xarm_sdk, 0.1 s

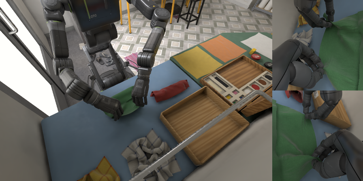R 626 -195 60, 20 0 -98, 56 82 11, 0, tips 16 43 122, 21 56 125, 4 55 124, -12 52 121, -27 54 109. L 629 -59 59, 20 1 -98, -57 81 -11, 0, tips 16 -43 121, 21 -55 124, 4 -56 124, -13 -54 121, -28 -56 109. Base. Camera 926 -244 663, -50 28 -82, 52 85 -2
right.set_servo_cartesian([626.4, -195.4, 59.7, 173.4, 9.3, 144.6])
right.set_gripper_position(0)
right.move_thumb(15.6, 42.8, 122.2)
right.move_index(20.9, 56.0, 125.1)
right.move_middle(4.1, 55.2, 124.1)
right.move_ring(-12.2, 52.4, 121.4)
right.move_little(-27.2, 53.9, 109.3)
left.set_servo_cartesian([629.4, -58.5, 59.0, -173.7, 9.4, -144.0])
left.set_gripper_position(0)
left.move_thumb(16.0, -43.2, 121.4)
left.move_index(21.1, -55.5, 123.9)
left.move_middle(4.1, -55.7, 123.6)
left.move_ring(-12.9, -53.8, 121.1)
left.move_little(-27.8, -55.9, 109.0)
base.move(0.0, 0.0, 0.0)

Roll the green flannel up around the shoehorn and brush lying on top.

right.set_servo_cartesian([613.0, -195.3, 70.9, 170.5, 13.4, 144.0])
right.move_thumb(16.7, 50.9, 119.2)
right.move_index(20.9, 50.3, 122.7)
right.move_middle(4.3, 54.3, 124.0)
right.move_ring(-12.2, 52.3, 121.4)
right.move_little(-27.3, 54.5, 109.3)
left.set_servo_cartesian([615.8, -59.0, 70.0, -170.6, 13.5, -143.4])
left.move_thumb(16.5, -48.0, 119.6)
left.move_index(20.8, -51.6, 122.4)
left.move_middle(4.1, -56.3, 123.7)
left.move_ring(-12.9, -54.2, 121.1)
left.move_little(-27.7, -56.3, 109.0)
